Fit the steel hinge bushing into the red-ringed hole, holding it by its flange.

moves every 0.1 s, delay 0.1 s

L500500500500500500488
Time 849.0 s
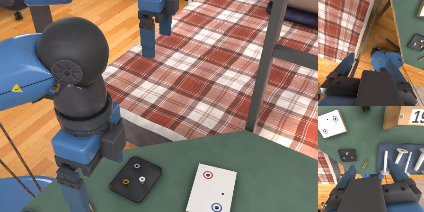C542 R479612329500600500464500407094e402572329 L501612428500600500463500407094e425577429

L498500493
L496499481500500500477
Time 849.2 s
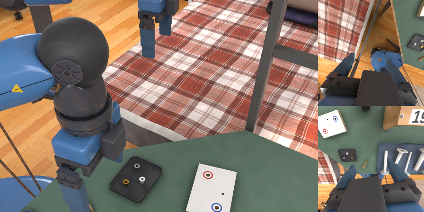C542 R479612329500600500464500407094e402572329 L501612427500600500464500407094e425577429

L494499468
L493500456500500500472
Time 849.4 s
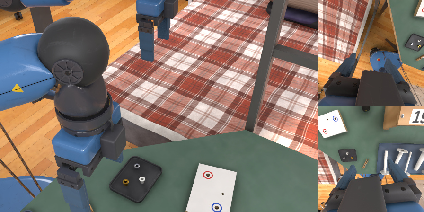C542 R480612329500600500464500407094e402572329 L500611422500600500464500407080e424577428

L491502449
L490504447500500500488
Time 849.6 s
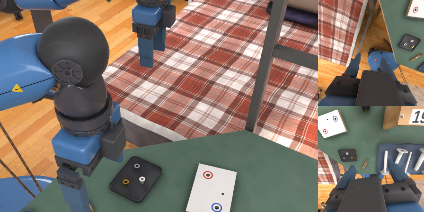C542 R479612329500600500464500407094e402572329 L498612412500600501463501407059e423577426

L491507448
L491511449499500500488
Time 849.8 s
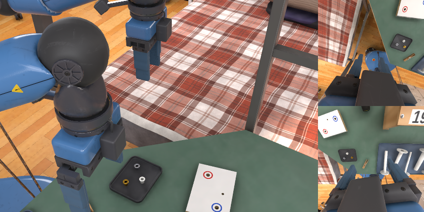C542 R479612329500600500464500407094e402572329 L496613400500600501463501407047e423577424

L491515450
L492519451499500500489
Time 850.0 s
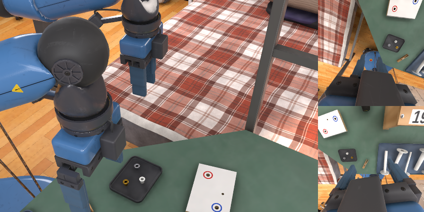C542 R479612329500600500464500407094e402572329 L494615392500600501463501407035e423577422

L493526455
L494533462
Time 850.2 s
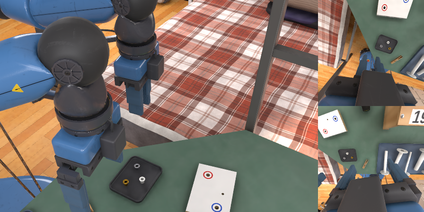C542 R479612329500600500464500407094e402572329 L492620378500600501463501407024e424576419

L495533474
L497529487
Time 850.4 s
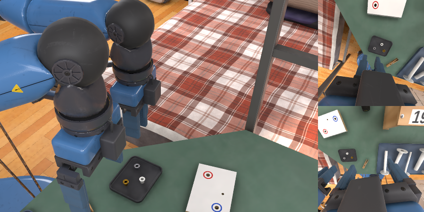C542 R479612329500600500464500407094e402572329 L491628371500600501463501407024e425576416

L500519496
L500507499
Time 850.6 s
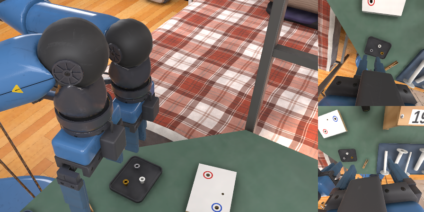C542 R480612329500600500464500407094e402572329 L490634369500600501463501407024e425576415

L500501500
hold
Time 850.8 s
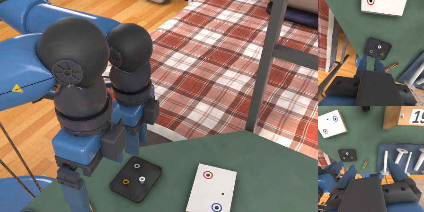C542 R480612329500600500464500407094e402572329 L490635369500600500463500407024e425576415

hold
R500502500 L500502500
R500509500e500509500 L500509500e500509500
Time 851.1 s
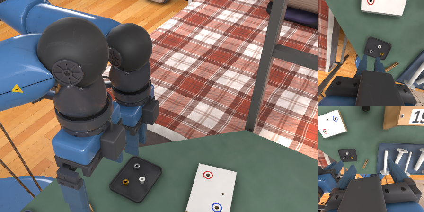C542 R479612329500600500464500407094e402572329 L490635369500600500463500407024e425576415

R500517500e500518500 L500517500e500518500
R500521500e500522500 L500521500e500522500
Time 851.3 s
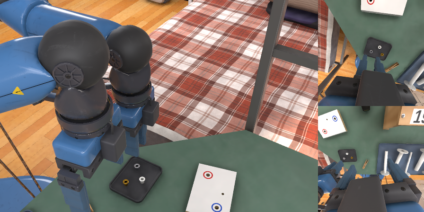C542 R480614329500600500464500407094e402573329 L490637369500600500463500407024e425577415

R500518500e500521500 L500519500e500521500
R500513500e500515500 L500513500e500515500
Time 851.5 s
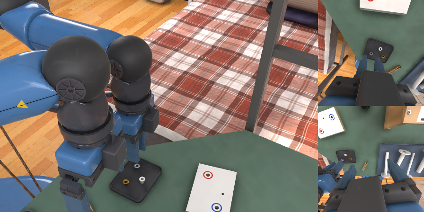C542 R479618329500600500464500407094e402578329 L490641369500600500463500407024e425582415

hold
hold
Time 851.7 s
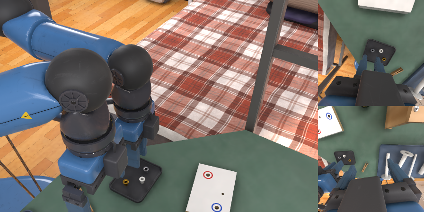C542 R480622329500600500464500407094e402582329 L490645369500600500463500407024e425586415

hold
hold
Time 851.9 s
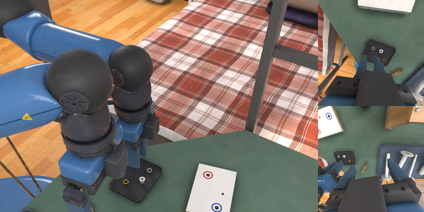C542 R480622329500600500464500407094e402582329 L490645369500600500463500407024e425586415

hold
L507500497500503500493
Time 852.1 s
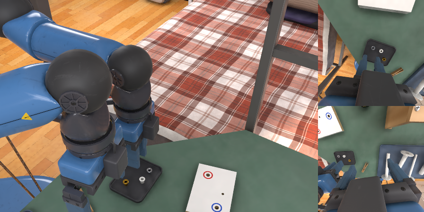C542 R479622329500600500464500407094e402582329 L490645369500600500463500407024e425586415

L514500494500506500500
L516500493500507500500
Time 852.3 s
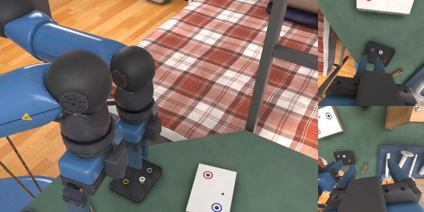C542 R479622329500600500464500407094e402582329 L492645368500600500461500408024e426585414

L514500493500506500500
L508500496
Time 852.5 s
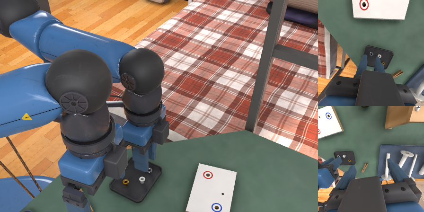C542 R480622329500600500464500407094e402582329 L496645366500600500456500410021e429584412

hold
L500499501
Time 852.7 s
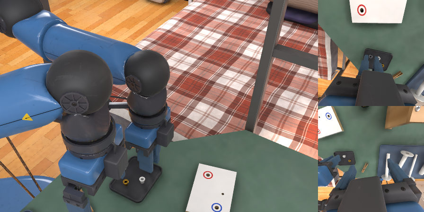C542 R480622329500600500464500407094e402582329 L497645365500600500455500411017e432583411

hold
L500500500
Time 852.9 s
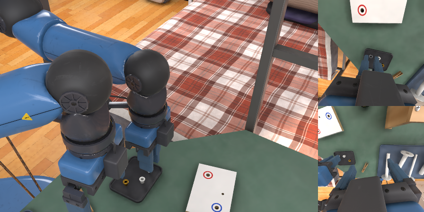C542 R479622329500600500464500407094e402582329 L497645366500600500455500411017e431583411

hold
hold
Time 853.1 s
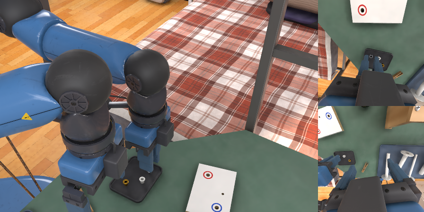C542 R479622329500600500464500407094e402582329 L497645366500600500455500411017e431583411

hold
L499505500
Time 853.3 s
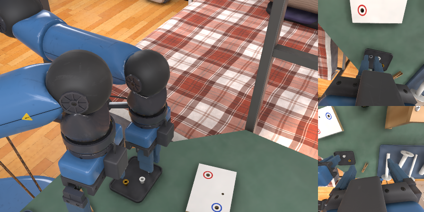C542 R480622329500600500464500407094e402582329 L497645366500600500455500411017e431583411

L499510500
L500511500
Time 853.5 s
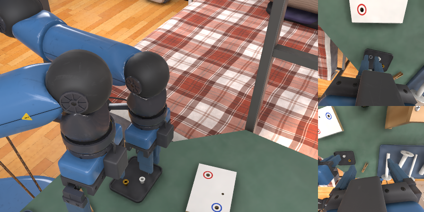C542 R479622329500600500464500407094e402582329 L497647366500600500455500411017e431583411

L500509500
L500506500
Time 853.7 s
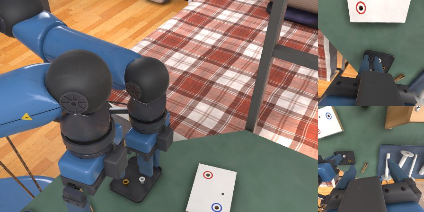C542 R479622329500600500464500407094e402582329 L497649366500600500455500411017e432583411

L500504500
hold
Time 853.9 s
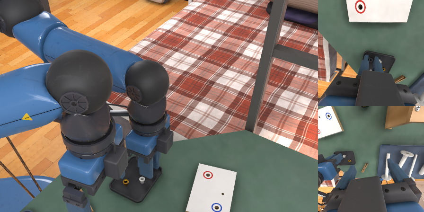C542 R480622329500600500464500407094e402582329 L497650366500600500455500411017e432583411

hold
L500500500500500500483
hold
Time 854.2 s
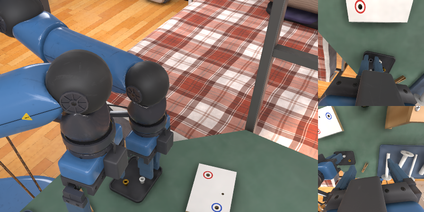C542 R479622329500600500464500407094e402582329 L497650366500600500455500411017e432583411

hold
hold
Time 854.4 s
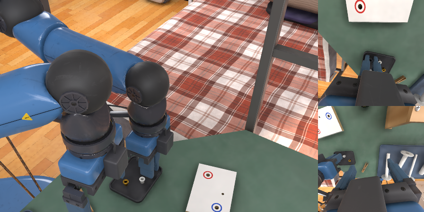C542 R480622329500600500464500407094e402582329 L497651366500600500455500411012e432583411

hold
hold
L500490500
